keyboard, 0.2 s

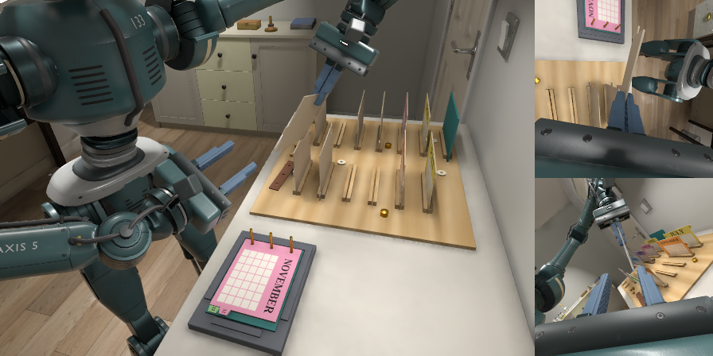R -64 297 494, 64 -8 76, 68 51 -52, 40. L 79 266 656, -49 87 -9, -78 -39 49, 1. Base. Camera 521, -3 56 83, 100 6 0

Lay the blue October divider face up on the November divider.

R> d10 r4 w18 k1 q1 l2 L> a30 r1 s29 k1 e1 j4 x1
